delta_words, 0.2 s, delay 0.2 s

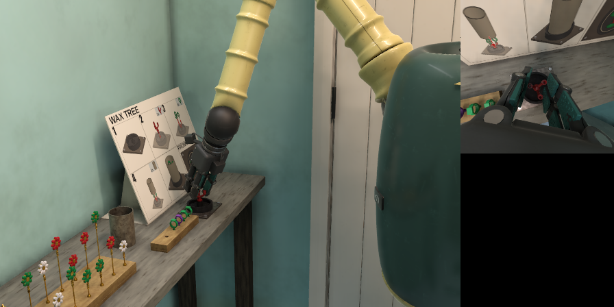R -103 541 1427, -33 88 35, 76 2 65, 31. Camera 608, -1 30 95, 100 2 0

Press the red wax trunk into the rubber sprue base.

R down 6 close 31
